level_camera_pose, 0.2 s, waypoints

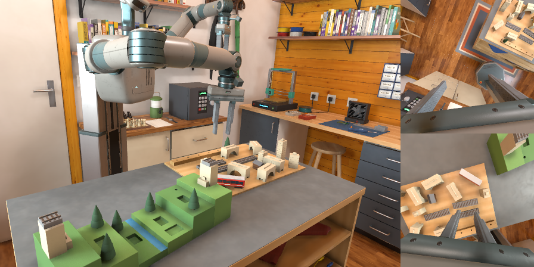R 92 295 1016, -5 100 -1, -97 -5 -23, 41. L 123 36 1612, 0 100 0, -35 0 -94, 128. Base. Camera 470, 1 29 96, 100 -4 0
R523574504495600499403495477041 L531509653500600500465500406128 B500500500

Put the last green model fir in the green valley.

R527577521490599498404490474041
